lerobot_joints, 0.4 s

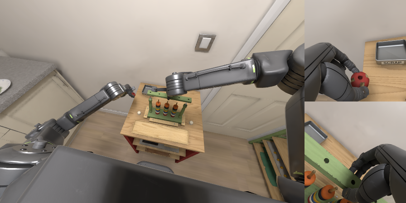R joints 107 17 -117 114 57 -71 108, 484 0 1040, 0 0 -100, 100 -1 0, 23, tips 12 21 105, 20 57 105, 5 57 105, -8 36 47, -18 35 43. L joints 20 49 -32 118 23 -72 79, 516 230 958, 17 -33 -93, -89 -46 0, 15, tips 14 -21 104, 13 -58 105, 6 -38 53, -8 -36 47, -18 -35 43. Torso joints 808. Base. Head 12 54. Camera 126 17 1468, 57 12 -81, 21 -98 0
{"right_j1.pos": 106.8, "right_j2.pos": 17.4, "right_j3.pos": -116.8, "right_j4.pos": 114.3, "right_j5.pos": 56.7, "right_j6.pos": -70.7, "right_j7.pos": 108.1, "right_grip.pos": 29, "right_thumb_x.pos": 12.5, "right_thumb_y.pos": 21.2, "right_thumb_z.pos": 104.7, "right_index_x.pos": 20.2, "right_index_y.pos": 56.8, "right_index_z.pos": 105.0, "right_middle_x.pos": 5.2, "right_middle_y.pos": 57.3, "right_middle_z.pos": 105.4, "right_ring_x.pos": -8.2, "right_ring_y.pos": 36.4, "right_ring_z.pos": 46.8, "right_little_x.pos": -18.2, "right_little_y.pos": 35.0, "right_little_z.pos": 42.5, "left_j1.pos": 19.5, "left_j2.pos": 49.1, "left_j3.pos": -32.3, "left_j4.pos": 118.5, "left_j5.pos": 23.1, "left_j6.pos": -71.6, "left_j7.pos": 79.4, "left_grip.pos": 18, "left_thumb_x.pos": 13.6, "left_thumb_y.pos": -20.9, "left_thumb_z.pos": 104.2, "left_index_x.pos": 13.4, "left_index_y.pos": -57.7, "left_index_z.pos": 105.2, "left_middle_x.pos": 5.7, "left_middle_y.pos": -38.3, "left_middle_z.pos": 52.5, "left_ring_x.pos": -8.4, "left_ring_y.pos": -36.0, "left_ring_z.pos": 47.3, "left_little_x.pos": -18.3, "left_little_y.pos": -35.5, "left_little_z.pos": 43.0, "t1.pos": 807.6, "forward.pos": 0.0, "left.pos": 0.0, "turn_left.pos": 0.0, "pan.pos": 12.0, "tilt.pos": 54.1}

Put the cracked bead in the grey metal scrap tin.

{"right_j1.pos": 106.8, "right_j2.pos": 17.5, "right_j3.pos": -116.8, "right_j4.pos": 114.5, "right_j5.pos": 56.7, "right_j6.pos": -70.7, "right_j7.pos": 108.1, "right_grip.pos": 10, "right_thumb_x.pos": 12.5, "right_thumb_y.pos": 36.2, "right_thumb_z.pos": 100.7, "right_index_x.pos": 19.1, "right_index_y.pos": 48.8, "right_index_z.pos": 102.8, "right_middle_x.pos": 5.5, "right_middle_y.pos": 51.3, "right_middle_z.pos": 103.5, "right_ring_x.pos": -8.3, "right_ring_y.pos": 36.5, "right_ring_z.pos": 46.6, "right_little_x.pos": -17.9, "right_little_y.pos": 35.0, "right_little_z.pos": 42.6, "left_j1.pos": 34.2, "left_j2.pos": 32.1, "left_j3.pos": -40.2, "left_j4.pos": 91.0, "left_j5.pos": 19.6, "left_j6.pos": -66.7, "left_j7.pos": 68.8, "left_grip.pos": 0, "left_thumb_x.pos": 14.9, "left_thumb_y.pos": -37.3, "left_thumb_z.pos": 99.7, "left_index_x.pos": 15.0, "left_index_y.pos": -41.2, "left_index_z.pos": 100.3, "left_middle_x.pos": 5.7, "left_middle_y.pos": -37.9, "left_middle_z.pos": 52.9, "left_ring_x.pos": -8.6, "left_ring_y.pos": -35.4, "left_ring_z.pos": 46.9, "left_little_x.pos": -17.8, "left_little_y.pos": -35.0, "left_little_z.pos": 43.0, "t1.pos": 807.7, "forward.pos": 0.0, "left.pos": -0.2, "turn_left.pos": 0.0, "pan.pos": 12.0, "tilt.pos": 54.1}
